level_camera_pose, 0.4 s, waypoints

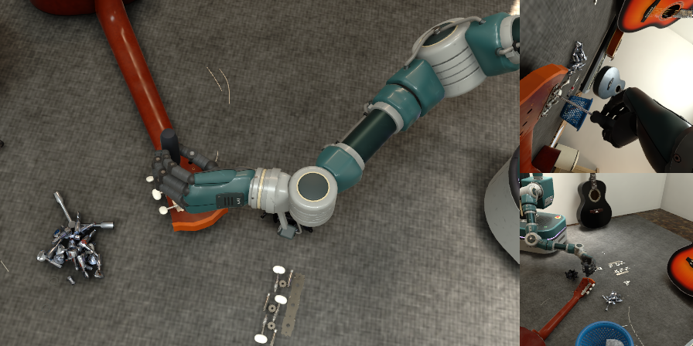R -65 847 457, -66 19 73, -75 -8 -66, 19, tips 3 29 123, 22 61 125, 3 64 126, -13 64 123, -27 63 109. Camera 1004, 7 88 46, 100 -8 0
R484712364434519573425492434019t500500500i500500500m500500500r500500500l500500500

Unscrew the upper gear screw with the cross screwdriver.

R485712365406515532466484407004t507522494i500490496m501494498r501494498
